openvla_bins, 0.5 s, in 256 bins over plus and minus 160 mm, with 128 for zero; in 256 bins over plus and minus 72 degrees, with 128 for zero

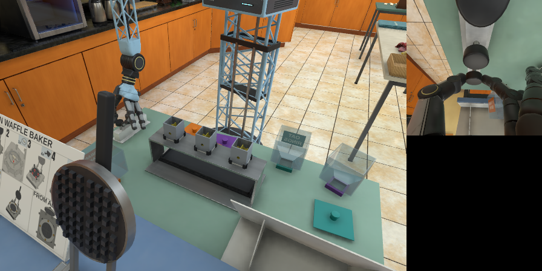R -389 -69 1125, -26 95 14, 88 30 -37, 30, tips 0 -29 175, 30 113 166, 0 25 177, -30 112 167. Camera 732, 2 -79 -61

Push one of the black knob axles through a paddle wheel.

137 70 77 123 145 131 26 128 128 128 128 119 133 128 128 128 128 126 129
